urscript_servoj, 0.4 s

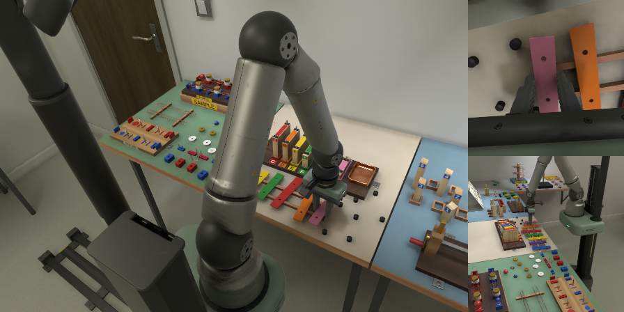R joints 0 25 -15 136 19 20 -24, 377 -82 38, 0 0 -100, 13 99 0, 27. Torso joints 509. Base. Camera -235 -284 810, 59 48 -65, 55 -83 -12
servoj([0.0003, 0.4425, -0.2636, 2.3779, 0.3236, 0.3511, -0.4167])
rq_move(192)
set_torso([0.509])
set_base([0.000, 0.000, 0.0000])

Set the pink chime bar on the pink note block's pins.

servoj([-0.1070, 0.4404, -0.3478, 2.1511, 0.2620, 0.5878, -0.3483])
rq_move(197)
set_torso([0.508])
